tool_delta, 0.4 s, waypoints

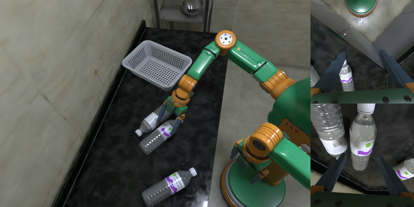R -47 809 428, -42 87 -27, 63 7 -77, 73. L 200 701 204, 0 100 0, 49 0 -87, 80. Camera 906, -9 83 56, 99 11 0

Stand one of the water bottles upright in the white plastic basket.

R502496581501499500500 L500500500500500500500
